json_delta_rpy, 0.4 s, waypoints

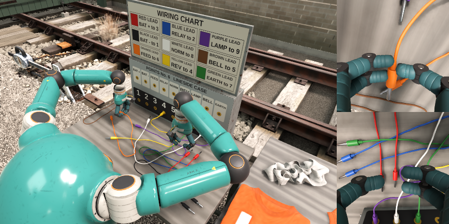R 451 -161 973, 0 -1 -100, 0 100 -1, 21, tips 0 -20 129, 12 19 131, -12 19 131. L 500 265 899, 0 0 -100, -96 -28 0, 5, tips 0 12 128, 12 -7 130, -12 -12 130. Base. Camera -142 -547 1705, 62 48 -62, 62 -79 1

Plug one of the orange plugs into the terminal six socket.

{"right": {"position": {"x": 0.2, "y": -0.2, "z": -0.1}, "thumb": {"thumb_x": 0.0, "thumb_y": -0.4, "thumb_z": 0.2}, "index": {"index_x": 0.0, "index_y": -0.2, "index_z": 0.1}, "middle": {"middle_x": 0.0, "middle_y": 0.1, "middle_z": -0.6}}, "left": {"position": {"x": 2.5, "y": -36.5, "z": 17.5}, "rotation": {"roll": 0.4, "pitch": 0.1, "yaw": 34.2}, "grip": 0.00, "thumb": {"thumb_x": 0.0, "thumb_y": -23.0, "thumb_z": -18.0}, "index": {"index_x": 0.0, "index_y": 19.7, "index_z": -14.1}, "middle": {"middle_x": 0.0, "middle_y": 21.8, "middle_z": -13.9}}, "base": {"forward": 0.1, "left": 0.0, "turn_left": 0.0}}
